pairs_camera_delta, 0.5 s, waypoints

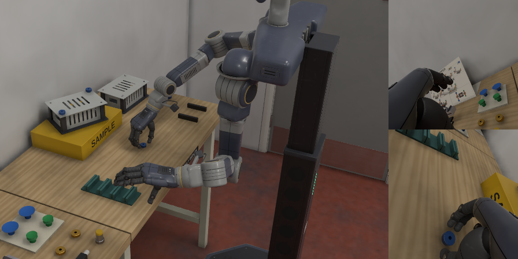R -198 51 2012, -3 84 53, -78 31 -54, 36, tips 15 21 124, 23 72 125, 6 73 125, -10 40 66, -22 39 59. L -168 169 1463, -67 60 43, 74 59 32, 96, tips 15 12 123, 21 -106 124, 4 -106 125, -13 -107 122, -28 -104 102. Base. Camera 2009, 4 -84 -54

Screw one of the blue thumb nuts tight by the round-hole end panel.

R: position x=+0 y=+4 z=+3 rotation rx=+0.0 ry=+0.7 rz=+0.5 grip=-15 thumb thumb_x=+0 thumb_y=+6 thumb_z=+0 index index_x=+0 index_y=-8 index_z=+0 middle middle_x=+0 middle_y=-8 middle_z=+0 ring ring_x=+0 ring_y=+0 ring_z=+0 little little_x=+1 little_y=+0 little_z=+1 | L: position x=+0 y=+0 z=+0
